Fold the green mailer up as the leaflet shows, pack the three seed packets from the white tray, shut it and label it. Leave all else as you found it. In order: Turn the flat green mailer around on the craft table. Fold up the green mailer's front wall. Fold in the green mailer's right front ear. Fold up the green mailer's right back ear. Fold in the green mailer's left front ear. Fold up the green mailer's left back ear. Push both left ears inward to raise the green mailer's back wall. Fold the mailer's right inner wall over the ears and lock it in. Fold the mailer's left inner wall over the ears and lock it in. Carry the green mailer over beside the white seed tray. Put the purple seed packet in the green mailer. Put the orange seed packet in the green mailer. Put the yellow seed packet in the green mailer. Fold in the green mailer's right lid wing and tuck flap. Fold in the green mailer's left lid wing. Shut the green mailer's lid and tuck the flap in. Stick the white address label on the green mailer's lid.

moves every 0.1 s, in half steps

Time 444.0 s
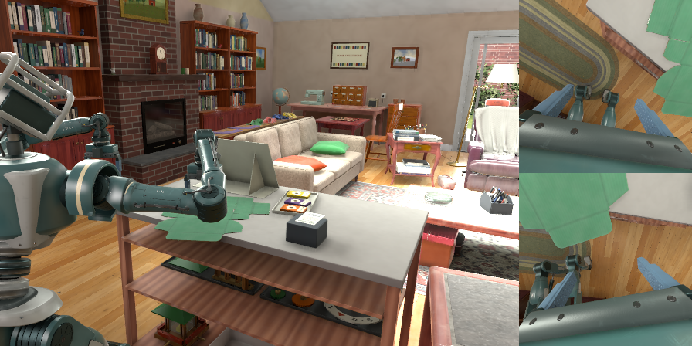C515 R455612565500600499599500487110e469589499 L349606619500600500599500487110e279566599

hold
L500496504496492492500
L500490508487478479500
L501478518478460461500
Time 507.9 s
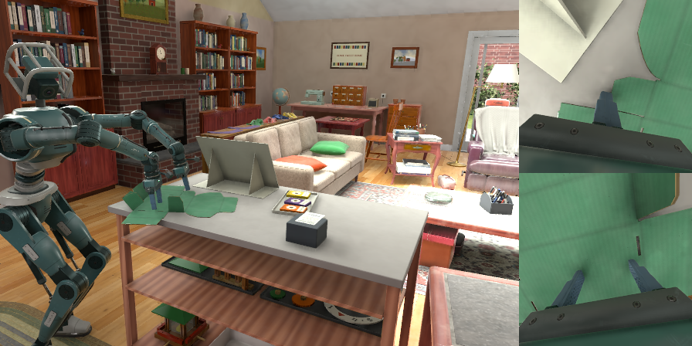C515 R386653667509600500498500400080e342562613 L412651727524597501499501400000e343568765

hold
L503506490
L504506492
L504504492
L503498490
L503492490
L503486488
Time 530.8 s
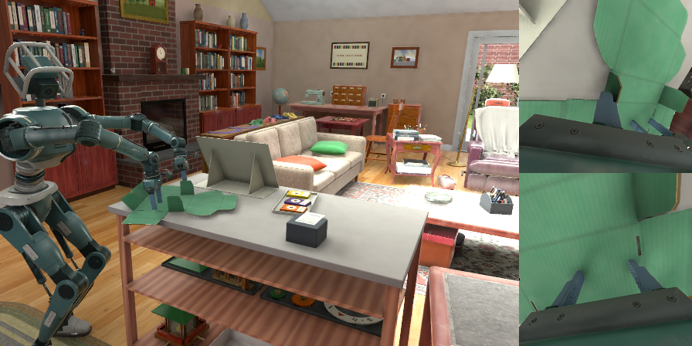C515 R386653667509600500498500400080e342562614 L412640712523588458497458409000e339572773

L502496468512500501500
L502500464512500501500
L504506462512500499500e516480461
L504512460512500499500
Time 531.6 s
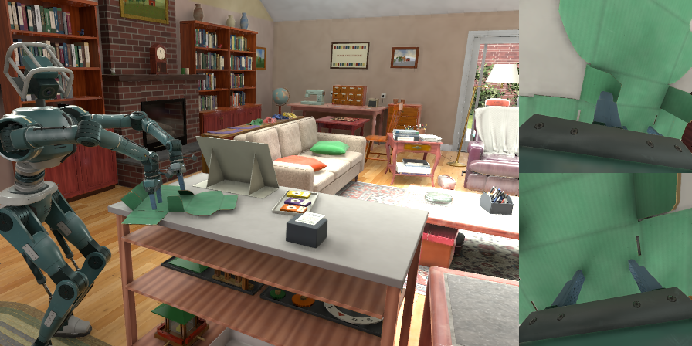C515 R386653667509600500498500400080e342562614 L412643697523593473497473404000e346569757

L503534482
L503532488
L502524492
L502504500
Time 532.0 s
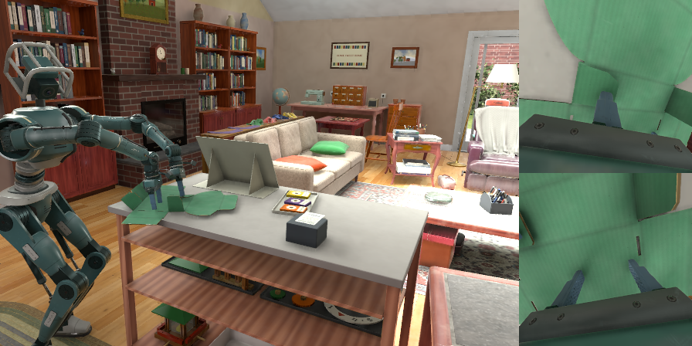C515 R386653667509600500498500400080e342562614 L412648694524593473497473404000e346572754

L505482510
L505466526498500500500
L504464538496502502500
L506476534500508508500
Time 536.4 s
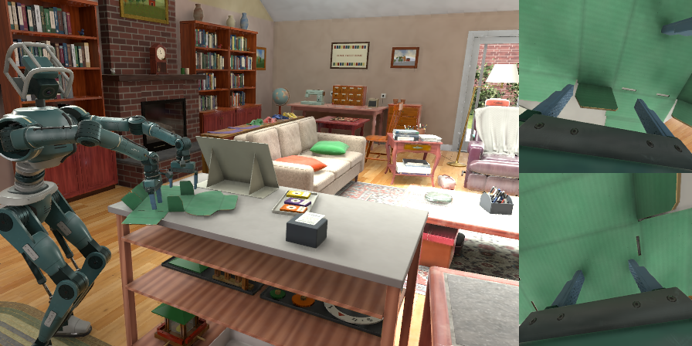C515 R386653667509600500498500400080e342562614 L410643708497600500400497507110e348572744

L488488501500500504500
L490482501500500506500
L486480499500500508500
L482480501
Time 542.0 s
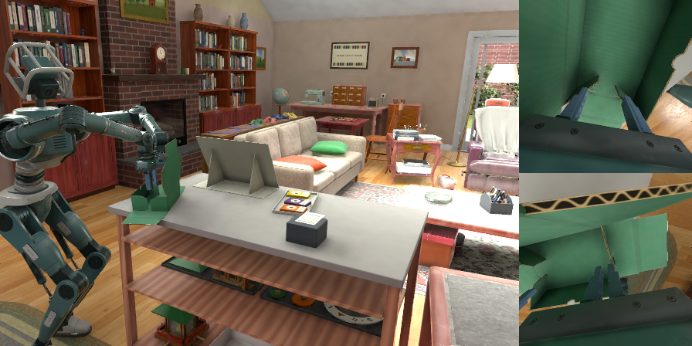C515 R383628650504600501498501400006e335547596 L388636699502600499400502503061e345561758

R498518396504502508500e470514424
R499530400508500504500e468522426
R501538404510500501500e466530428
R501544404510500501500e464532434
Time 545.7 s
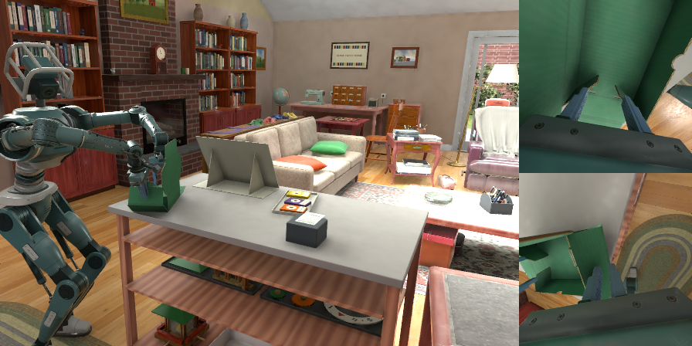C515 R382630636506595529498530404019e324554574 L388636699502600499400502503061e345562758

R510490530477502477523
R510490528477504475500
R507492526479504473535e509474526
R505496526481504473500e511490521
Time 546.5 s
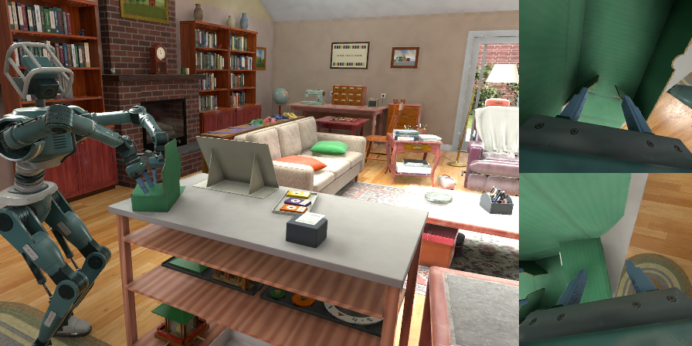C515 R384629649545589500498501400069e331545588 L388636699502600499400502503061e345561758

R502528536
R503520524500500500500
hold
hold
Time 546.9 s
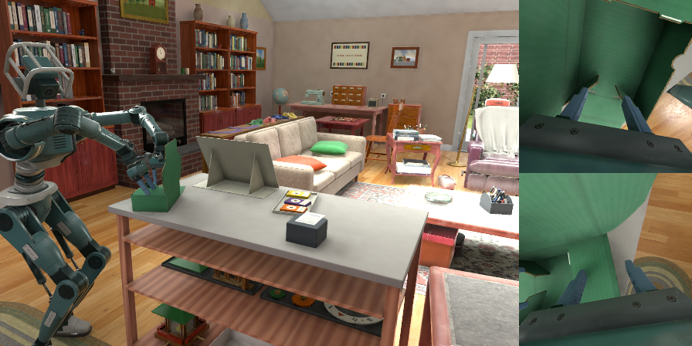C515 R384632653547588498497500400069e334547593 L388636699502600499400502503061e345561758

hold
R508516508500500502497
R513530515500500500488
R511536511
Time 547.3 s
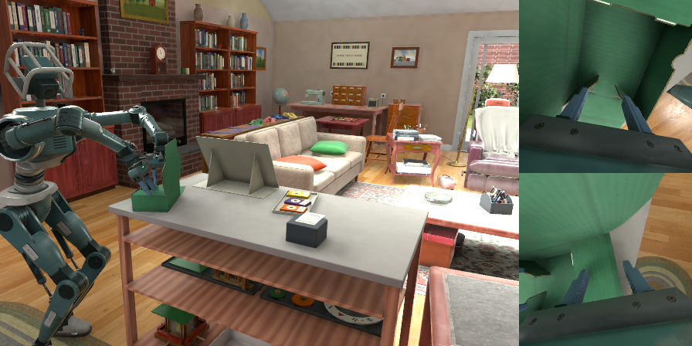C515 R385633654547588499497500400062e335549595 L388636699502600499400502503061e345561758

R506536502498500496490e509514512
R504536496500500494500
R504536494500500494491e506530496
R502538492500500496500 L496526508
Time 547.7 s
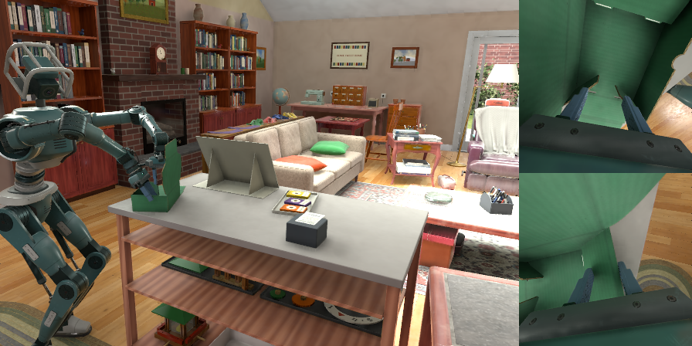C515 R386641654551586499497500400041e336553595 L388636699502600499400502503061e345561758

R502540494500500496490 L496522508
R502536492498500496493 L496516508
R500532496500500500490e501532490 L496512508
R502522492500500500491e499526488
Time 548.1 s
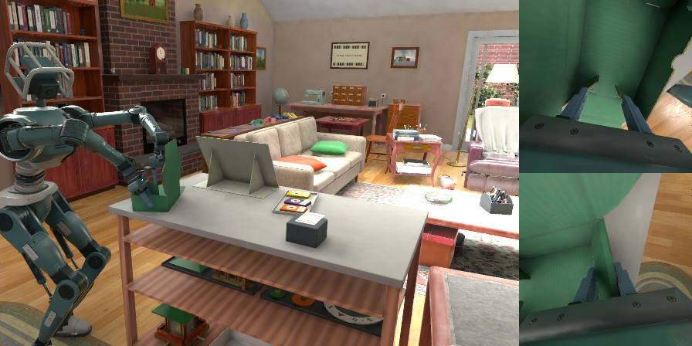C515 R385648653553585499497500400031e337560594 L388636699501600499400501503061e345561758

R501510488500500500481
R501504486
R501502484496502502490
R501500486496500500490
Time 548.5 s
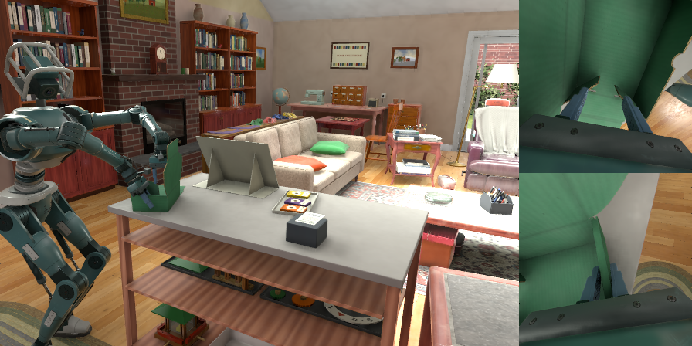C515 R385648652553585500497502400018e336560592 L387635700501600500400501503062e345561758

R501500490496500500491
R501498490496502500491
R502500496496500500495
R502500496498500500495
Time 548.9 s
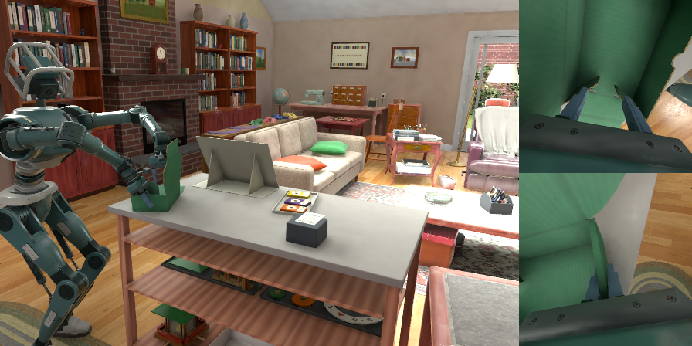C515 R385648651553585499497500400009e336560591 L387635700501600500400501503062e345561758

R502500498498500500495
hold
hold
R502508498500500500508
R500518498
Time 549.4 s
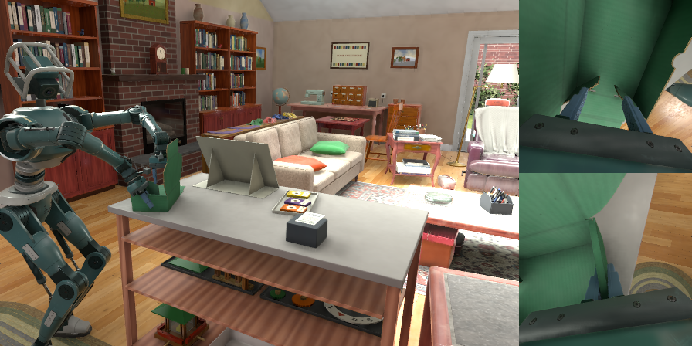C515 R385648651553585499497500400009e336560592 L387635700501600500400501503062e345561758

R500524496
R500528494496500502500e502524498
R500530492e502526498
R500532492e500530494
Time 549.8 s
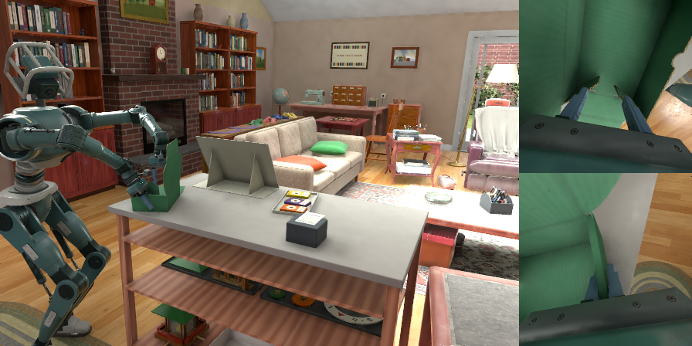C515 R385650651552585498497500400010e336563591 L387635700501600500400501503062e345561758

R501532490496500498500 L500514502
R501532490494500498500
hold
hold
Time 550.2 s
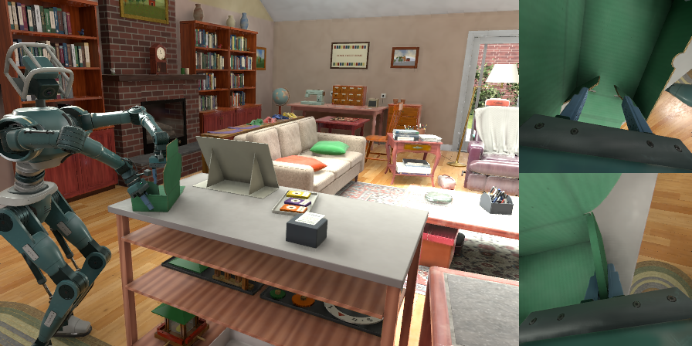C515 R385650651552585498498499400009e336564591 L387635700501600499400501503061e345562758

R501532490
hold
hold
R502528492498502498490 L501512510500500502492
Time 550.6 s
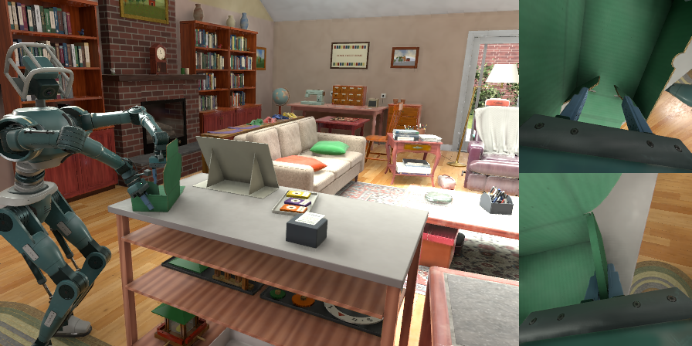C515 R385650651552585498498499400009e336564591 L387635700501600499400501503061e345562758

R502522494500502498500 L501508518
R502518496 L501502526
R502514498502500498500 L500494532502500502500
L500486536502498502500
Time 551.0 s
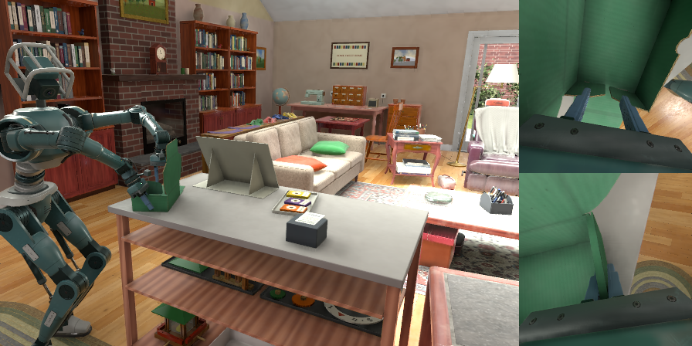C515 R385650651552585499498500400009e336564590 L387634706500600500400500503053e344561762

L502480540500492500460
L502484540500480500460e486486531
L504492542500468500460e487488527
L504498538500462502464e487488523
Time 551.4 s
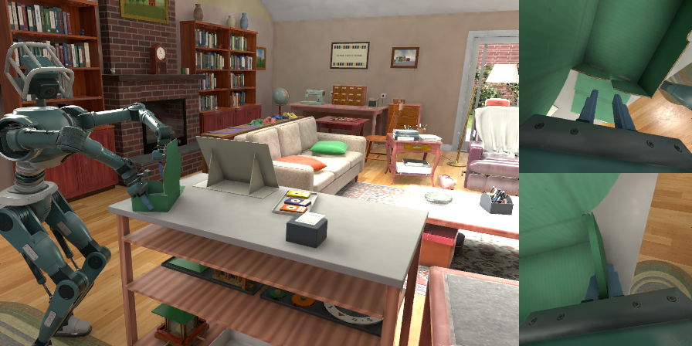C515 R385650651552585499498500400009e336564590 L388631714501600500401500485022e341559769

L502500536500462502500e487494523
L502500536502462500500
L504500536502462500500
L504502534500462500500
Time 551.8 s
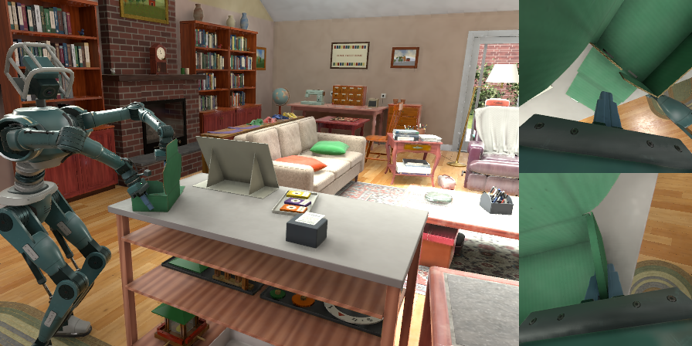C515 R385650651552586499497500400009e336564590 L388631722500600500409500458000e338558774

L504502536500462500500
R502512500 L502504536500462500500
L502506534500462500500
L502510534500464500500
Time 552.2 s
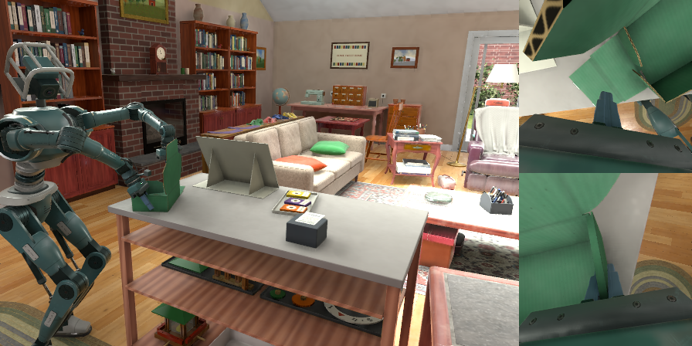C515 R385650651552586499498500400009e336564590 L388631729500600500422500437000e335558778

L504512534502464500500e489496515
L504514534502462500500
L504514534500462500500
L504518536500462500500
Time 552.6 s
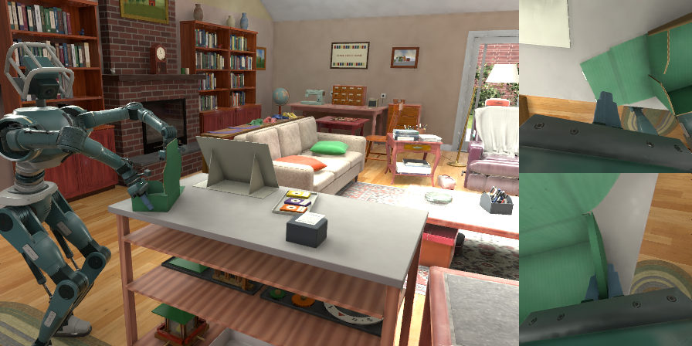C515 R385650651551586499498500400009e336564590 L389634736500600500443500418000e333559782

L504522534500462500500
L504522532500462500500
L504522534500462500500
L504522534500464500500e493504510
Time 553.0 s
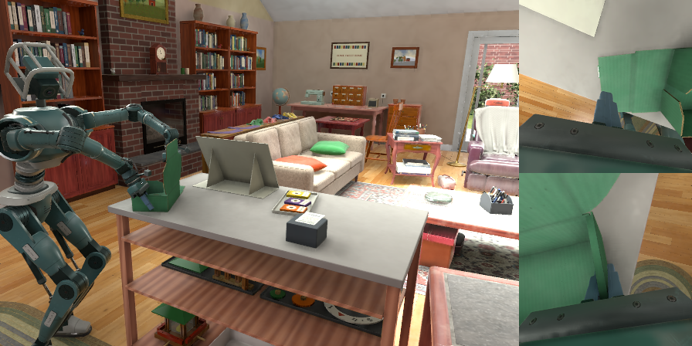C515 R385650651551586499498500400009e336564590 L389639744500600500471500404000e331561785

L504526534500464500500
L506534532500464500500
L504546530502468500500
L503548518502480500500
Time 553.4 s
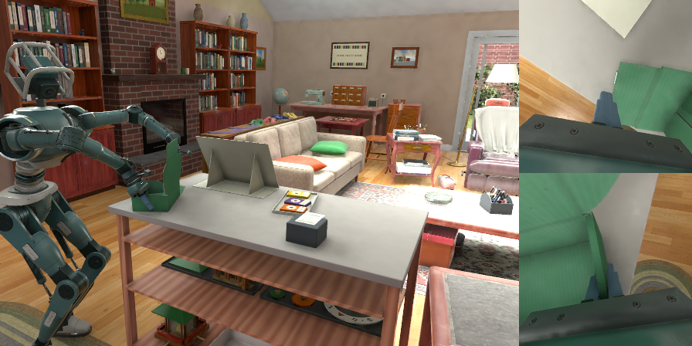C515 R385650651551586499498500400009e336564590 L390645750500600500494500400000e330564786

L500548506500492500500
L502538498
L502526498
L502514498
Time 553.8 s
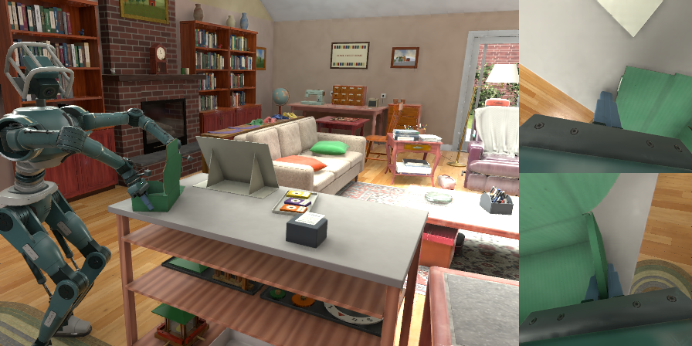C515 R385650651551586499498500400009e336564590 L390653751500600500497500400000e331567785

L500510500
hold
hold
L496508496
L493504490500498502500
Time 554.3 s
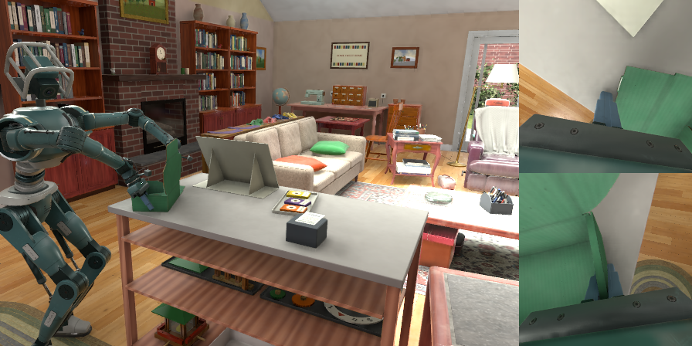C515 R385650651551586499498500400009e336564590 L390653751501600500498500400000e331567786

L493504484500498502500e504490494
L495504482e506492492
L497504484
L499504486
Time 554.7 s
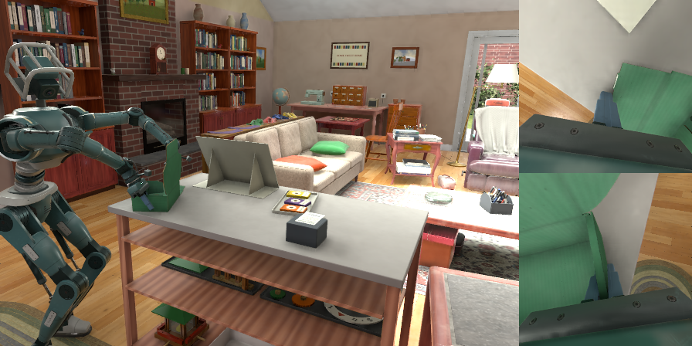C515 R385650651551586499498500400009e336564590 L389653749500600500499500400000e332566785

hold
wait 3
L500502492
L499496490
L499488490
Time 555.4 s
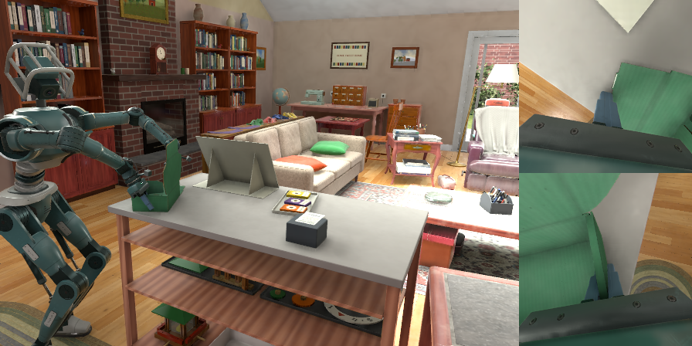C515 R385650651551586499498500400009e336564590 L389652749500600501499501400000e332566784

L499480488
L499476486490502501500
L499474482480502501500
R502512500 L499472480470500502500
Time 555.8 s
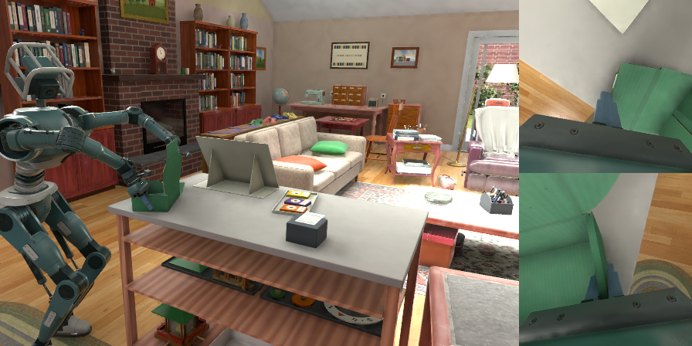C515 R385650651551586499498500400009e336564590 L389647748500600493498493400000e330565787

L499472478464500502500
L499480476460502502500
L499488474460502500500
L498496468460502500500
